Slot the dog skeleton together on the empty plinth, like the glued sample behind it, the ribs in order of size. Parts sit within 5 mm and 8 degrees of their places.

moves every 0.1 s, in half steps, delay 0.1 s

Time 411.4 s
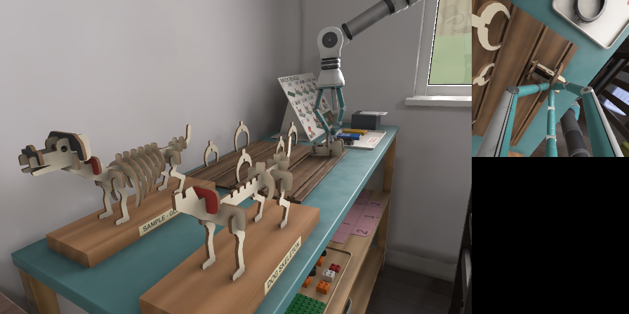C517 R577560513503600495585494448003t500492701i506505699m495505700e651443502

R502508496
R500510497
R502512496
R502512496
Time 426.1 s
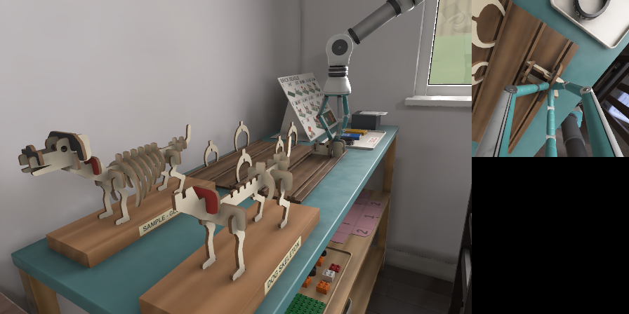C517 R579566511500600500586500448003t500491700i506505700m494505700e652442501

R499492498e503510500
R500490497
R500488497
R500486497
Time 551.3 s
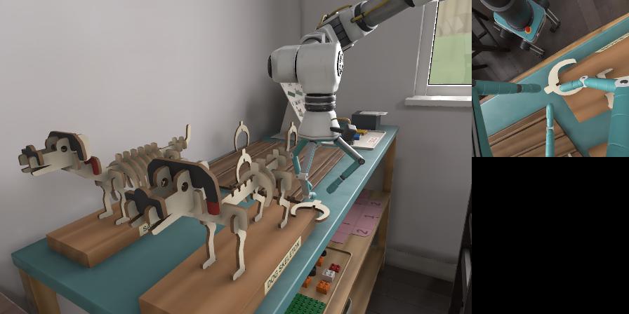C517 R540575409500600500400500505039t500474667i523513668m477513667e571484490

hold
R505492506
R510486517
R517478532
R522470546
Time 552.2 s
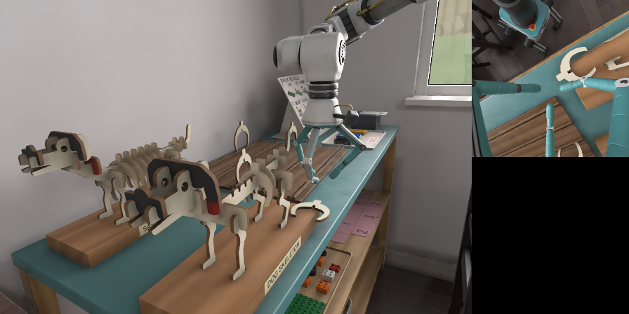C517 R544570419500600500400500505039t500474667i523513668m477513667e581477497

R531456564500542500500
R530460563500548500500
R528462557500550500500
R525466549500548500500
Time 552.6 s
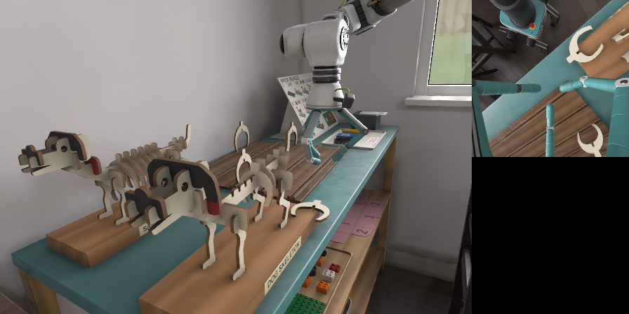C517 R548563430500600500403500524039t500474667i523513668m477513667e593469503

R517476532502536499500
hold
hold
hold
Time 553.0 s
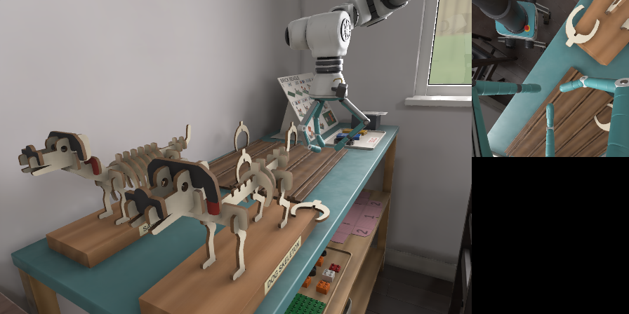C517 R551559436500600500410500544039t500474667i523513668m477513667e601464506

hold
hold
Rt500497504i502501503m498502504
Rt500481518i514508517m486509518
Rt500456529i536521529m464521529
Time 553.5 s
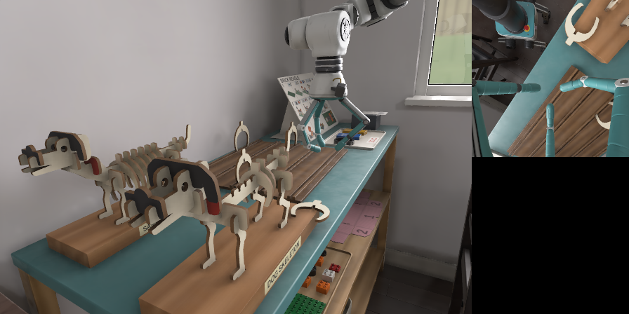C517 R551559436500600500411500545044t500471671i525514671m475514671e601464506

Rt500444525i544526526m456525526
Rt500456511i536521512m464520512
Rt500479502i523513502m476513502
Rt500492499
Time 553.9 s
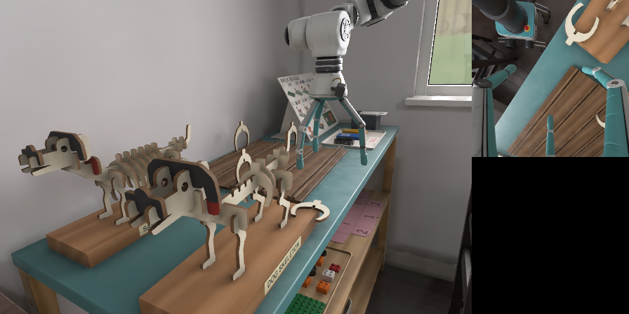C517 R551559436500600500411500545164t500408700i575544700m425543700e601464506

Rt500497500
Ri501501500
R500498497500508500500t500507500i495497500m505497500
R500498497500524500500t500512500i490494500m510495500
R500498497500538500500t500511500i490494500m510495500
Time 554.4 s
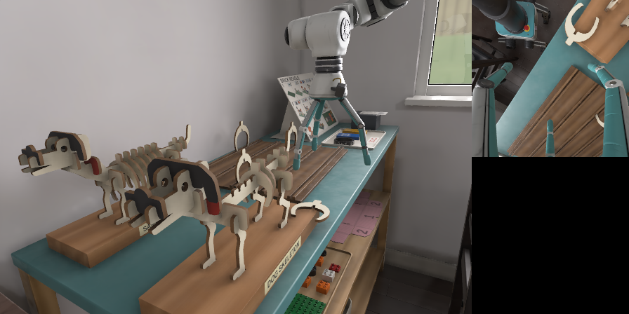C517 R551559436500600500411500546175t500406700i582547700m418547700e601464506

R502496496501546502500t500511500i491495500m509495500
R502496496501548502500t500511500i490495500m509495500
R501496494501550502500t500511500i491495500m509495500
R499496496500550500500t500511500i491494500m509495500
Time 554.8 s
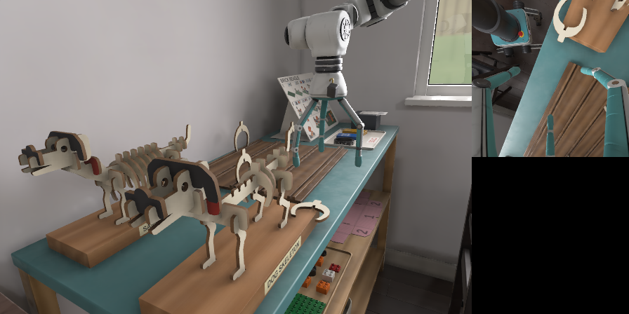C517 R551559436500600500423500564143t500423700i568539700m432540700e601464506

R498494494500550500500t500511500i491494500m509495500
R498494494500550500500t500511500i490494500m509495500
R500494493500550500500t500511500i490495500m509495500
R500494493500550500500t500511500i490495500m509494500
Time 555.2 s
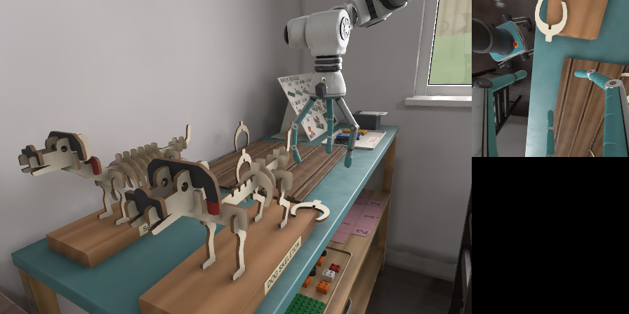C517 R551558436500600500444500583115t500438700i555532700m443533700e600465505

R498494491500552500500t500511500i490494500m509494500
R496492491500552500500t500512500i490494500m510494500
R496492491500550500500t500512500i490494500m510494500
R494492489500550500500t500512500i490494500m510494500e496494501
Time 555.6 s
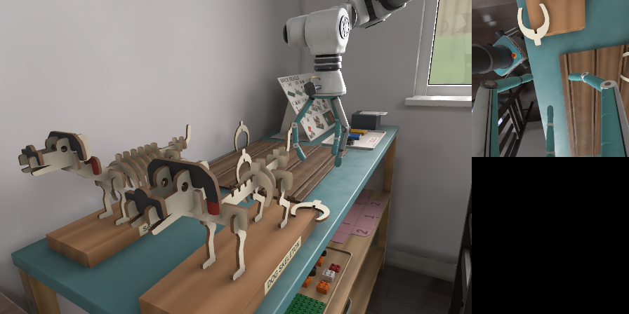C517 R550558435501600500469500595085t500453700i542524700m455526700e600465505

R494492489501550502500t500512500i490494500m511494500
R494490489501550502500t500513500i489494500m511494500
R496490488500550500500t500513500i489494500m511494500
R496490488500550500500t500513500i489494500m511494500
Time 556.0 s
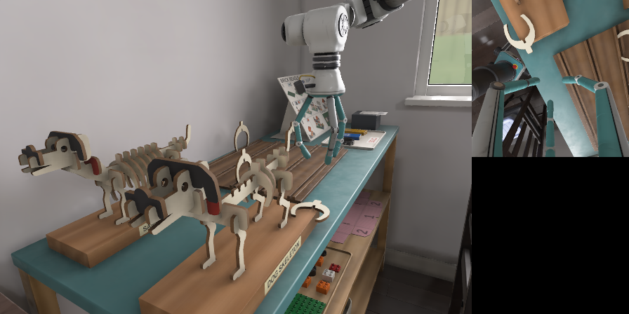C517 R549557434500600500496500600054t500470700i529517700m469518700e598465505

R493490488500550500500t500506500i490494500m511494500
R492490486500550500500t500504500i495497500m505497500
R491488484500550500500i496498500m505497500
R491488484500550500500t500506498i495497498m506497498
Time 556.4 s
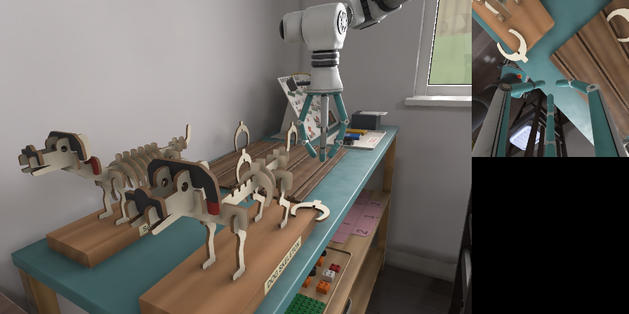C517 R548555432500600500524500597027t500481700i517510700m482511700e596466504

R492488486500550500500t500500499i499499500m503498500
R491488484501552502500t500499500
R491486484501552502500
R494482482498546504500
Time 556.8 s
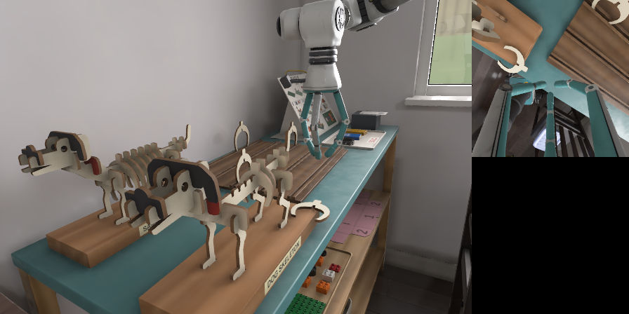C517 R546554430500600500550500587021t500483699i515508699m485509700e593468503

R500476483492536506500
R506470485488528511500
R509466486487524512500
R512466486486522515500
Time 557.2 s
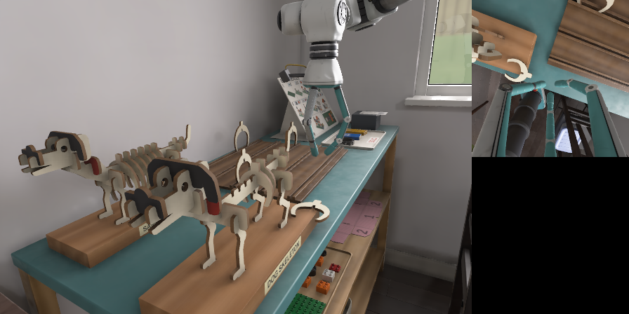C517 R545551428497600497568504573022t500482699i515509700m485509700e594467504

R511466484486522515500
R509472486483518518500
R510482490480510523500
R510494493478504527500
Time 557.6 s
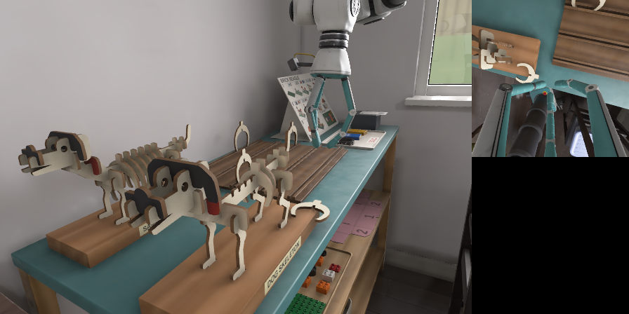C517 R546546425488599490575515564022t500483699i515509700m485509700e602462506

R512500496476502531500
R511504494474500532500
R511504494474500532500
R509504496474500532500
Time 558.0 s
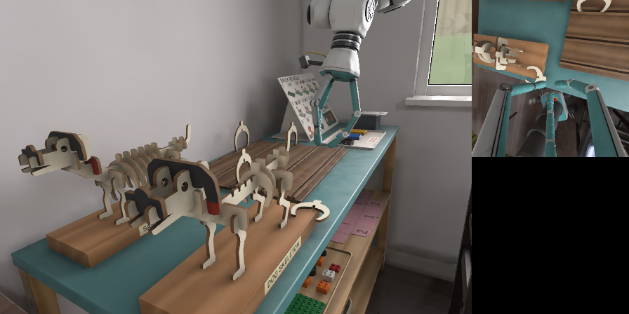C517 R546545424473594478573535559022t500483699i515509700m485509700e617454508

R509504496474500532500
R509504496474500532500
R509506496474500532500
R508506494475500534500
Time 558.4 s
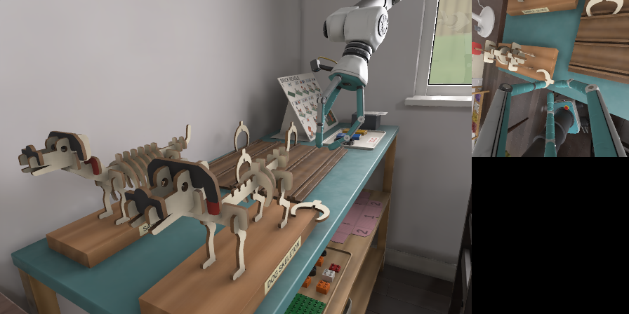C517 R547546423458584465565554553022t500483699i515509700m485509700e630445507

R510506493475500534500
R508506491475500534500
R508508491474500532500
R505520494476496531500
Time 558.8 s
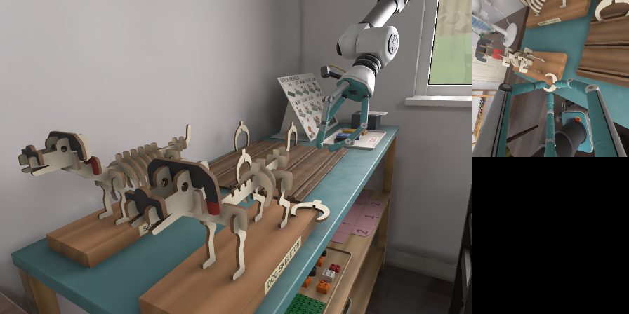C517 R547546422444570455554572544022t500483699i515509700m485509700e636441505

R504540495475486527500
R502560496475478524500
R502570496476470521500
R502574499477468520500
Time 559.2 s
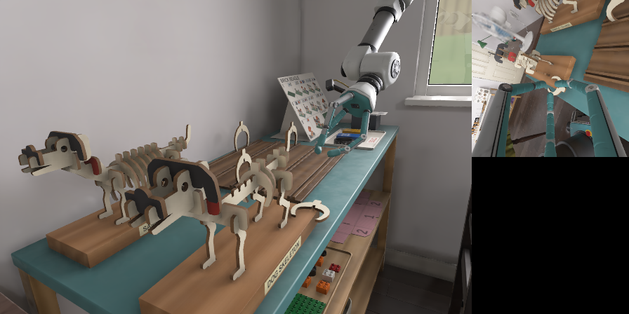C517 R546550422437553443540585536022t500483699i515509700m485509700e629443507

R503574500477468520500
R501576502477470520500
R501576502479470518500
R496576495482474516500
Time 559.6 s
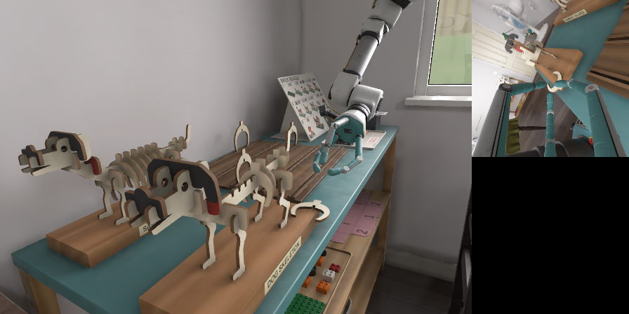C517 R547561421444538427524593529022t500483699i515509700m485509700e620456508

R491576482
R487566472
R487548472
R491528482
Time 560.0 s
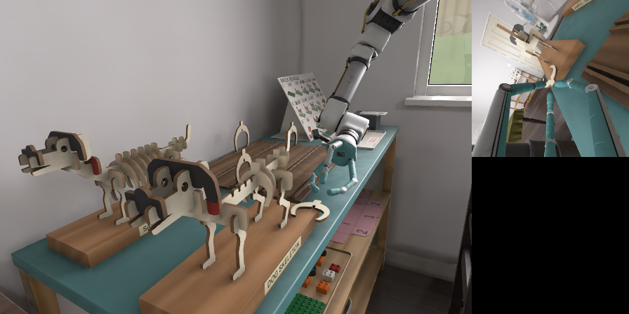C517 R546572419450527418515596523022t500483699i515509700m485509700e613472506

hold
hold
hold
R500498497
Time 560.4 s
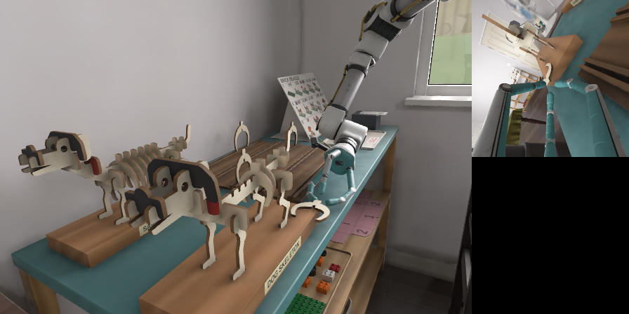C517 R545576417450528418514596524022t500483699i515509700m485509700e611476505

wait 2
R495498486
R488500477
R484502472
R484504472
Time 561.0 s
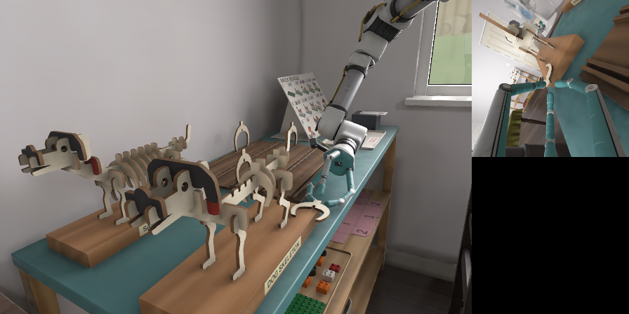C517 R543576415450528418514596524022t500483699i515509700m485509700e611477505

R488504477
R491502482
R496502488
R498500491
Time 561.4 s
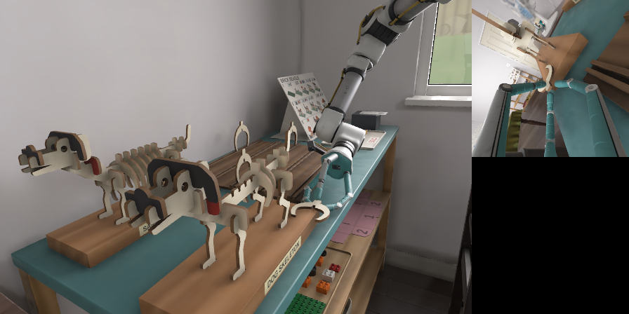C517 R541577411450528418514596524022t500483699i515509700m485509700e609479504

hold
hold
hold
Ri490495500m510495500
hold
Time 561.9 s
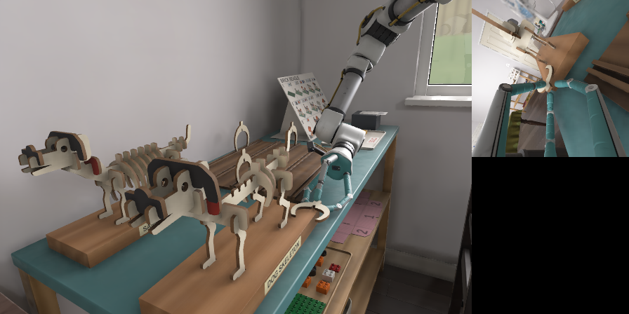C517 R541577411450528418514596524022t500483699i515509700m485509700e609480504

hold
hold
hold
hold
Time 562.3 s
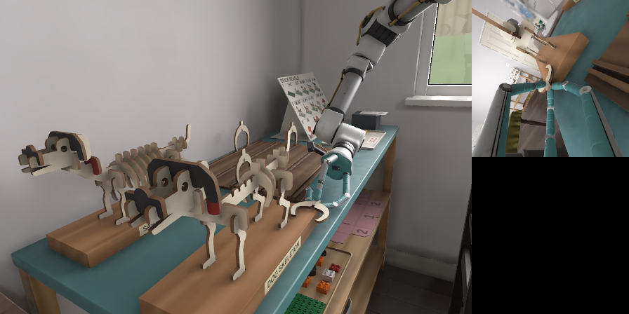C517 R541577411450528418514596524008t500483699i506504700m494504700e609480504

hold
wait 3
R500494497
R500492497
R500488497
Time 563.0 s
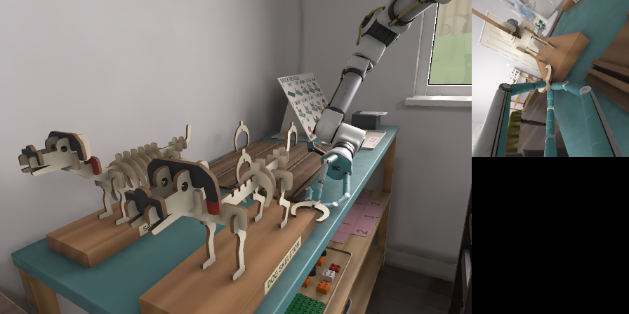C517 R541577411450528418515596524008t500483699i506504700m494504700e609480504

R502486496
R502484496
R502484496
R500484497
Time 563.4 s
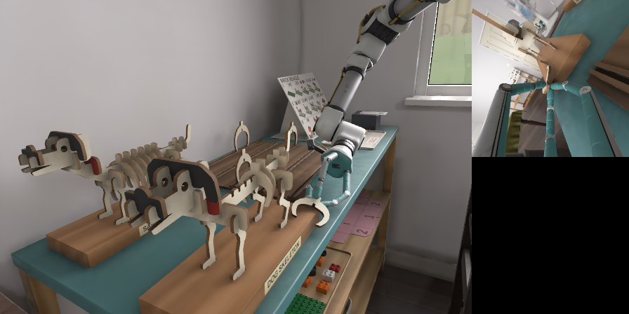C517 R541576411450528418515596524008t500483699i506504700m494504700e610478504

R500484497
R500486497
hold
R500492497
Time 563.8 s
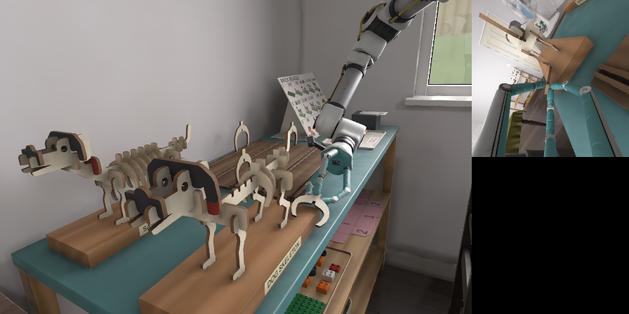C517 R541574410450528418515596524008t500483699i506504700m494504700e610477505

hold
hold
hold
Rt500511500
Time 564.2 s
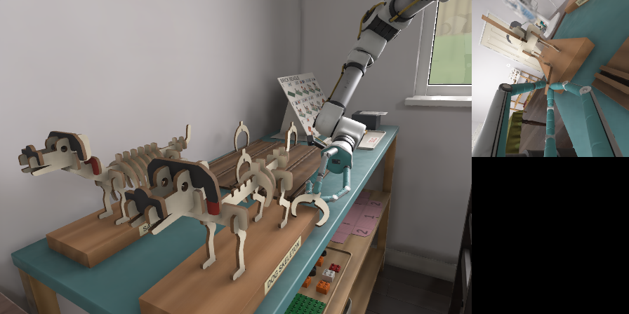C517 R541573410450528418515596524008t500483699i506504700m494504700e610476505

hold
hold
Rt500510499i499497499m501497499
Rt500513498i499495498m501495497
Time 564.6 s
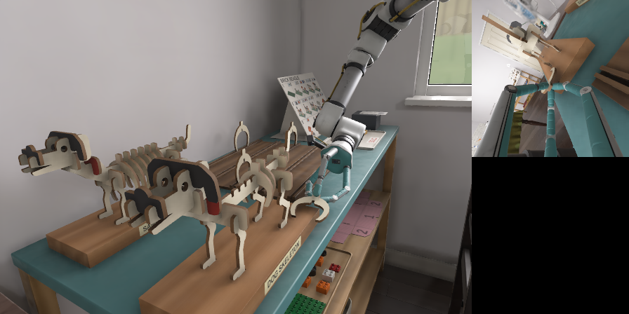C517 R541573410450528418514596524005t500490700i506505700m494506700e610476505

Rt500515496i498493497m501492496
Rt500516494i498490497m502489496
Rt500517492i497487496m502486496
Rt500515492i497484496m503483496
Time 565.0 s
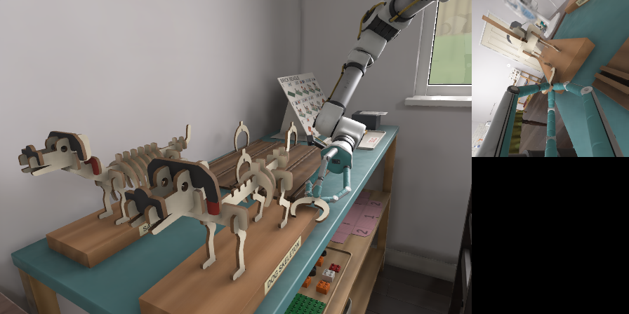C517 R541573410450528418514596524004t500493701i506506700m494507699e610476505

hold
hold
hold
R504492502
R509486508
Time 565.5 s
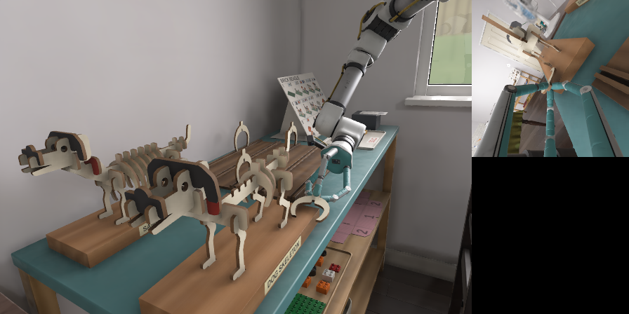C517 R541573410450528418514596524003t500490700i506503699m494503699e610476505

R518478524
R528472537
R537466552
R539458555500502500500
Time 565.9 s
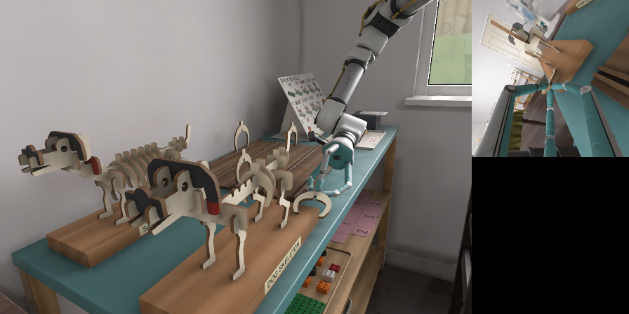C517 R542571414450528418515596524003t500490700i506503699m494503699e612473506

R533446543506510495500
R520434523513518488500
R511426504518524484500
R506422495521528482500
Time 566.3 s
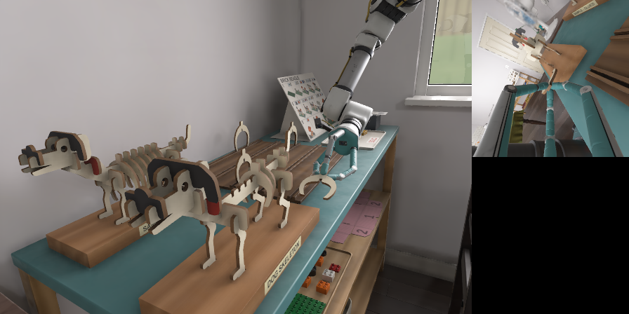C517 R547563422447531421518595526003t500490700i506503699m494503699e617461508

R506422491521530482500e555400496
R506422491523530480500
R506422491523530480500
R504426489522528479500
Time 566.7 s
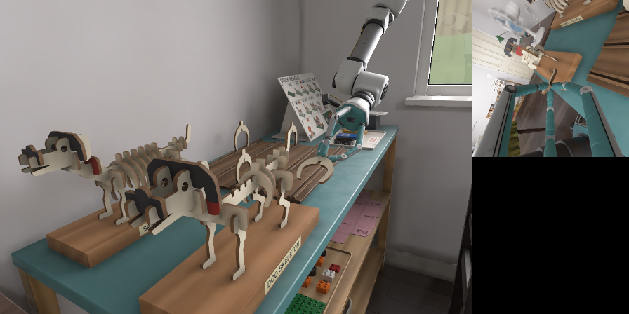C517 R547552422440546435532589533003t500490700i506503699m494503699e625445507

R503440490522520476500
R498458491522512473500
R494472492524504472500
R493480490524502469500
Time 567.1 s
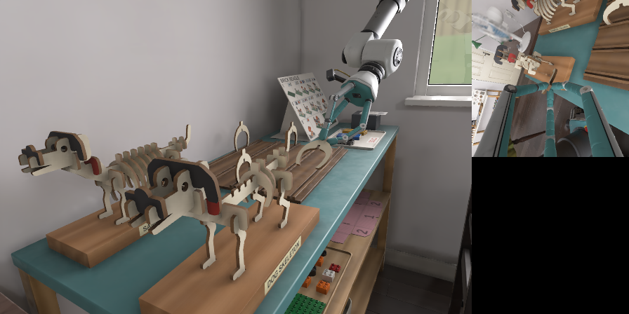C517 R547543422439561449547579539003t500490700i506503699m494503699e634436505

R492482489526500468500
R492484489526500468500
R493484488526500468500
R493484490526500468500
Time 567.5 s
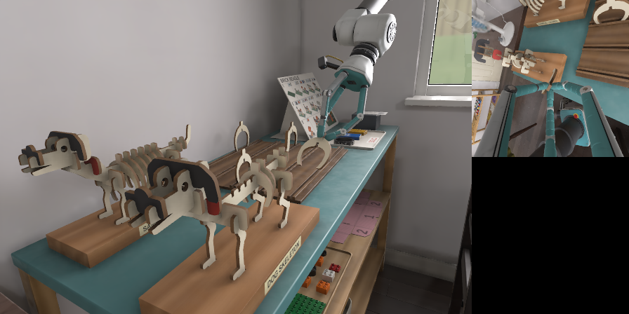C517 R546541422450577460560564549003t500490700i506503699m494503699e630433505

R491482492526500468500
R491482492526500468500
R490482493526500468500
R490484493526500468500
